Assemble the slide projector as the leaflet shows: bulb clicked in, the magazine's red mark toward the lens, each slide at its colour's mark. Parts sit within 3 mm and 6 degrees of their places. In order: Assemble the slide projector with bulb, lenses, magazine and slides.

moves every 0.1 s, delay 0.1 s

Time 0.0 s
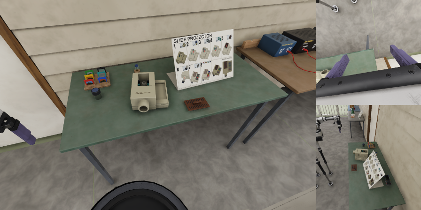C548 R402591291500600500405500470110e420549204

hold
B503501500
B512503500
B525506500
B537510500
B547512500
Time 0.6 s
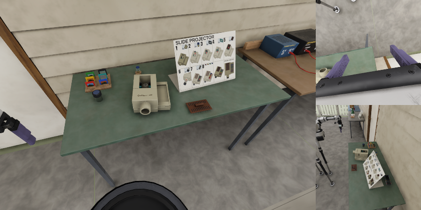C548 R402591291500600500405500470110e419549205

B555514500
B561515500
B563517500
B563517500
B561516500
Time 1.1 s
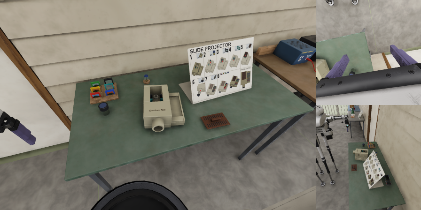C548 R402591291500600500405500470110e420549204

B556514500
B548512500
B539510500
B528507500
B516504500
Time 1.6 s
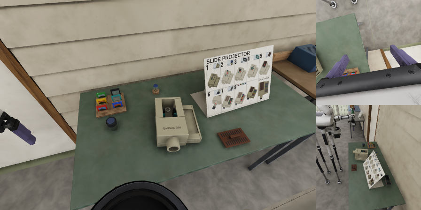C548 R402591291501600499405500470110e420549204

hold
hold
hold
hold
hold
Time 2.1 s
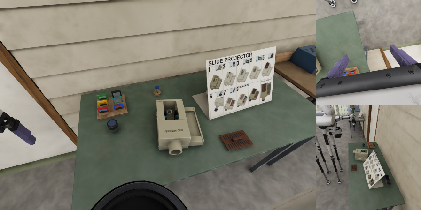C548 R402591291500600500405500470110e420549204

hold
hold
R508500510500500500460
R518500521500500500460
R529500535500501500460e491490528
R538500545500502500500e489487539
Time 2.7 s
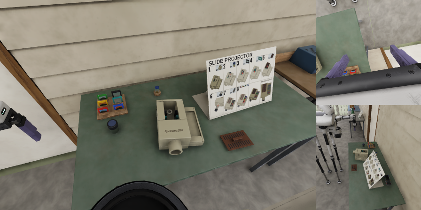C548 R407591297500600499405500470109e417547211

R542500551500502500460e489486547
R543500552501503500460e486497553
R544500552501503500466e486505557
R544500552501503499500e491503560
R543500552500503500500e499495560
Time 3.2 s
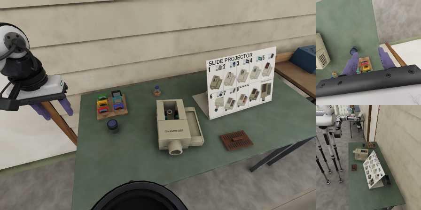C548 R429591323500600499403500474040e411545239

R543499552500504500500e503495560
R543500552501504500500e504507565
R543501552501503500500
R543502551501503500500
R543501551501503500500
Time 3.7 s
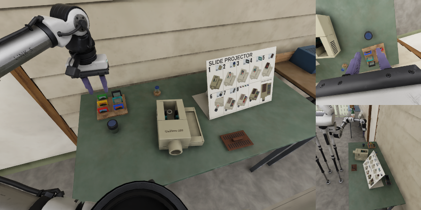C548 R451591351500600499402500480040e415546273

R543502551500503500500e528499558
R542505552500504500500e532500556
R542508552501504500500e535504554
R542511551501503500500e537508550
R541516550501503500500e540512548
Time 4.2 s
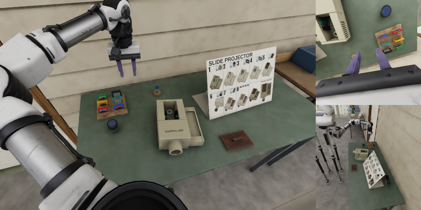C548 R474593378500600499401500486040e433548303

R540521549501504500500e542515544
R538529547501504500500e543519540
R535535544502503501500
R530544538501503501500
R524551531501503500500
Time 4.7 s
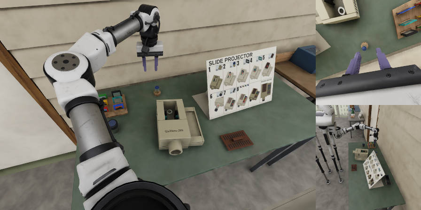C548 R493605400500600499400500492040e451555321

R516554521501502500500e521528515
R508551513e511524508
R503539506501501500500e504519504
R500526503
R499512501
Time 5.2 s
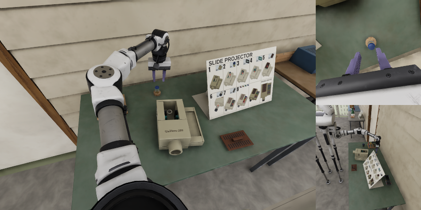C548 R501631411500600499400500495040e463570329

hold
hold
R499500500
hold
R498505501
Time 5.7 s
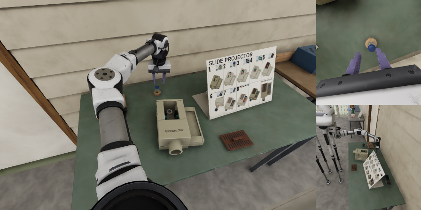C548 R501633411500600500400500495040e462571329

R494515502
R493523503
R495527502
R498523501
R499518500
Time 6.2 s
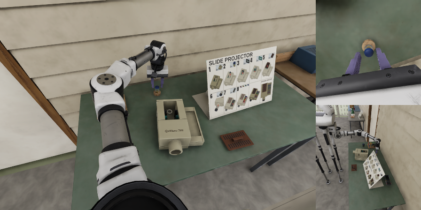C548 R498644412500600500400500495040e462577330

R500510500e501502500
hold
R500500500
hold
R500500500500500500480
hold
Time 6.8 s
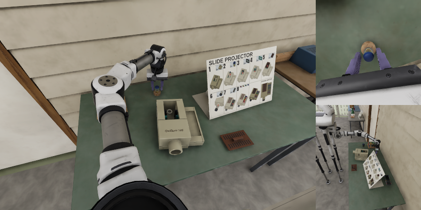C548 R498646412500600500400500495040e462577330

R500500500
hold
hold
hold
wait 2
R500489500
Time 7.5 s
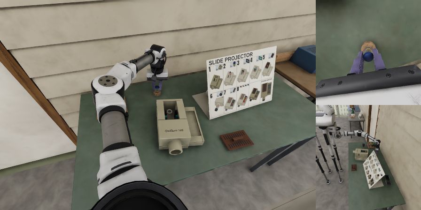C548 R498646412500600500400500495025e462577330

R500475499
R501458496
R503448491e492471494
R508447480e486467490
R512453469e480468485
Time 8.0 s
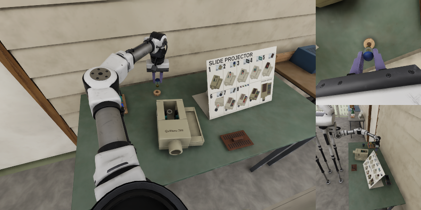C548 R499628409500600500400500495026e460570328

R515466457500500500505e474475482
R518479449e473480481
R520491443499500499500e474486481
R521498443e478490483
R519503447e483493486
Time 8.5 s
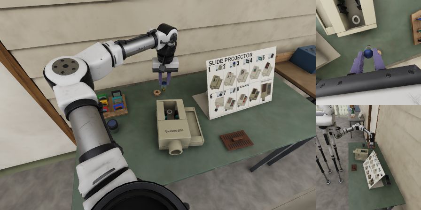C548 R509615381499600501400500495025e445556317

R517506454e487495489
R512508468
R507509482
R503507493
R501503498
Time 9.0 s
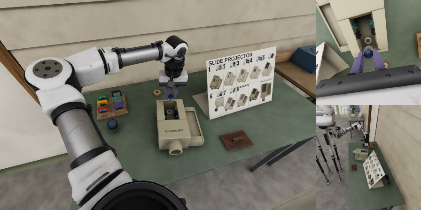C548 R514619367499600500400500495025e441555314

hold
hold
R500509500499500499500
R500519500498500499500
R500523500498500499500
R500522499498500499500
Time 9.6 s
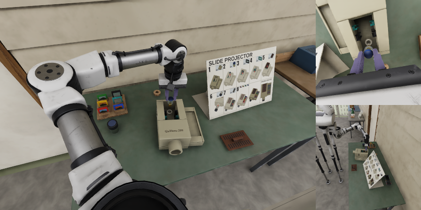C548 R514624367501600498400501495025e441559315

R500517499499500499500e500508502
R500513499e498506500
R500511500500500499500e499504500
R500511500
R500510500
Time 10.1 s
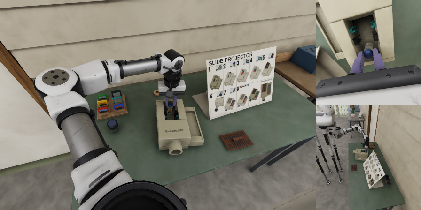C548 R514632366502600497400502495025e440563316

R500508500
R500504500
R500501500
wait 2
R500503500
R500506500
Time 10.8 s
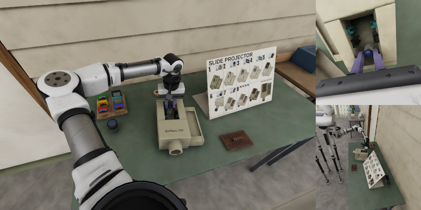C548 R514635367502600497400502495025e440564316

R500508499
R500510499
R500511499
R500511499
hold
hold
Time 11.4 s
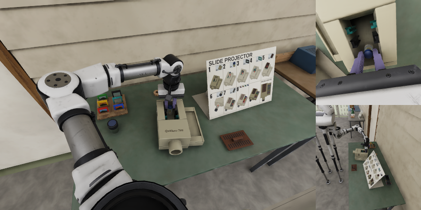C548 R514635367503600498400503495024e440565316

R500508499
R500506499
R500505499
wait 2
R500502499
R500499499
R500498499
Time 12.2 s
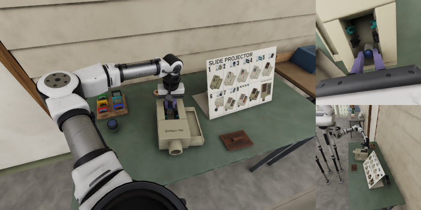C548 R514635366503600497400503495024e440565316

hold
hold
R500499500500500500500
hold
hold
hold
R500500500
hold
hold
hold
R500500500500500500510
R500500500500500500507
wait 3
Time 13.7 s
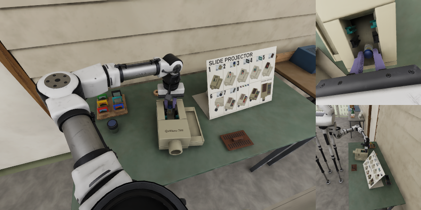C548 R514635367503600497400503495034e440565316

hold
hold
hold
R500489499500500501500
R499478500499500501492
R491477504500502500500
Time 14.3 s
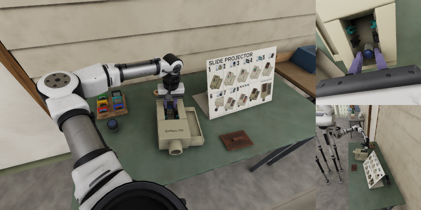C548 R514632366502600497400502495025e440563316

R479484509500505500500
R463491516500513500500e487499489
R451494522501522500500e484500486
R445497525502529500500
R444498526502532501500
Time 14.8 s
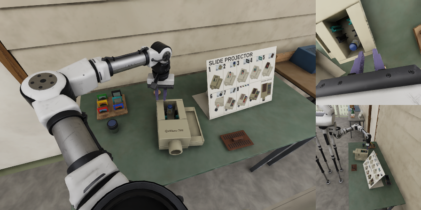C548 R497625374502600497402503519023e433563309

R444500525501533501500
R444501525501533501500e491506492
R445502525501533501500e494506495
R445502526502533501500e496507497
R445504525501533501500e499508500
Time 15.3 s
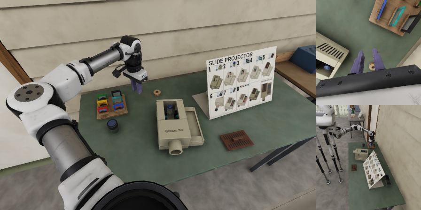C548 R468626387501600499429502571023e429568306

R445507524501532501500e501509502
R450512522501527501500e504510506
R458516520501521501500
R473518513501512501500
R487517507501505501500
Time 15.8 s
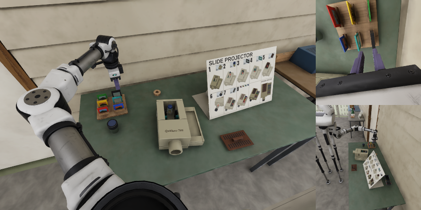C548 R442631398501600500469500595023e431573309

R496510503
hold
hold
hold
R501509500
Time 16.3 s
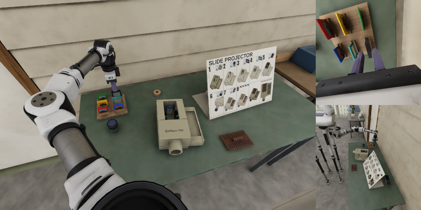C548 R440634399500600501471499596023e431575309

R502517500500501500500
R502519500
R501514500
R500507500
hold
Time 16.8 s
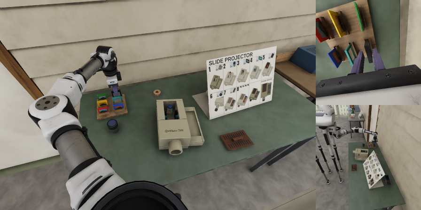C548 R441642399500600501472500596023e431579309

R500500500
R500500500500500500477
hold
hold
hold
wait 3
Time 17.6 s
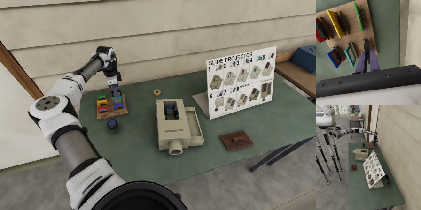C548 R441642399500600501472499596009e431579309

hold
R500488500
R501473499e500484501
R509456495500501500500e498475497
R519448490500502500500e497471494
R532452483500504500500e495473491
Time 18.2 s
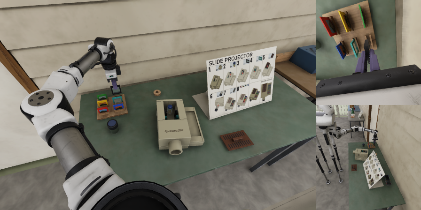C548 R445626397500600501474499596009e430570308

R543463476499505500500e495478490
R551475471499505499500e495483491
R555484469499505499500e496488492
R556490468499505499500e499492497
R558495468499505499500e502493500
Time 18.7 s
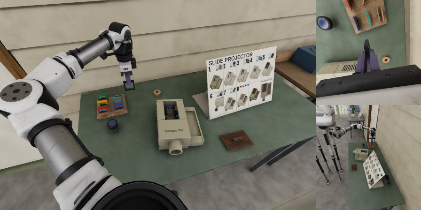C548 R470613383499600500483499598009e428561303

R558499468499505499500
R558501467499505499500
R559503467499505499500e510498510
R558504468500505499500e513495512
R553507471500504499500
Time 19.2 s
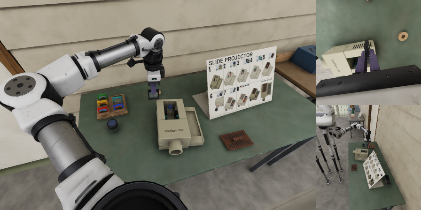C548 R500613366500600500491500600009e432558307

R546510474499503499500
R531513482
R517514491
R506509497
R502503499
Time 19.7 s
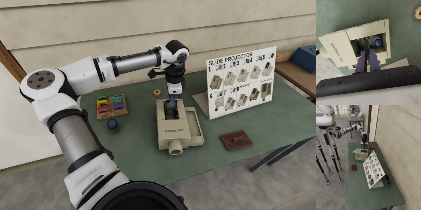C548 R515619358500600499494501600009e437561313

hold
hold
R500507500500500501500
R500514500500500502500e503501503
R500518500e503503503
R500518500
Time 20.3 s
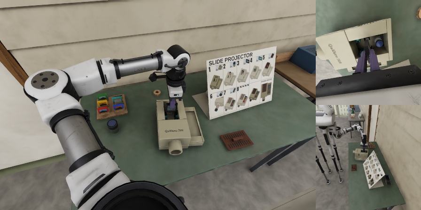C548 R515623358499600499494501600009e437562313

R500519499
R500519499
R500518499
R500517499499500500500
R500514499
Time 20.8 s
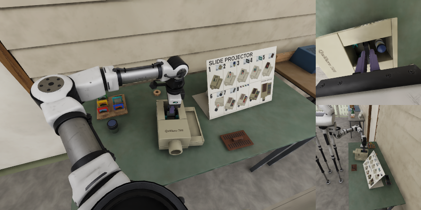C548 R515633358498600500494500600009e437566314

R500510499
R500505499
hold
hold
R500501499500500500510
R500501499500500500508
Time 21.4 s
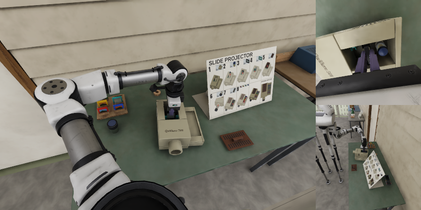C548 R515636358499600499494500600009e437569314

hold
hold
hold
hold
hold
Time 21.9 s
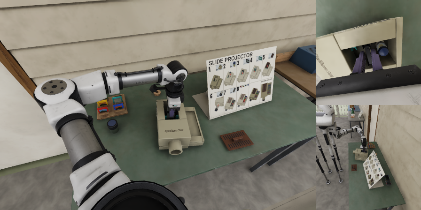C548 R515636358499600499494501600017e437569314

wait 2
R500489500e502492500
R499479501500500500503e502486499
R492475504e498484495
R483477507500499500500e492490491
R467482514500497500500e485494485
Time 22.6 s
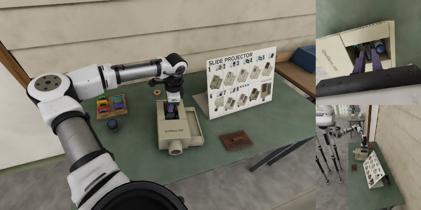C548 R511627359498600499494501600020e436564312

R453487520500496500500e481497481
R445493524500495500500e480500480
R444496524500495500500e482501481
R443499524500494500500e485503484
R443500524501494500500e488504487
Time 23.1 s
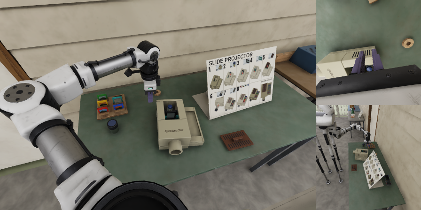C548 R484623371499600499485501599020e426564302

R444501524501494500500e490504489
R444503524501494500500e493504492
R444507524500494500500
R446511523500494501500
R454516520501496501500
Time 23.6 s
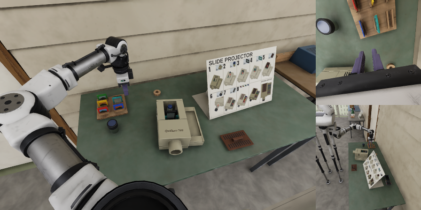C548 R455626383500600499474501597020e423567299

R464520515501497501500
R479520509e501508503
R491517505
R498509502
hold
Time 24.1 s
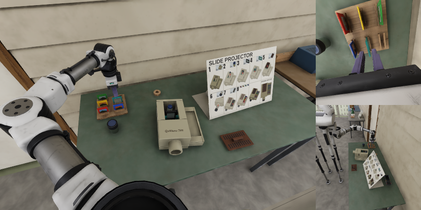C548 R444634388500600500472500596020e423572300

R501500500
hold
R500501500
R500506499
R501512499500501499500
R501515499
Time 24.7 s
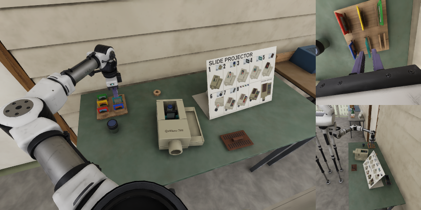C548 R444636387499600500472500596020e423574300

R500515500
R500511500
R500507500
R500504500
hold
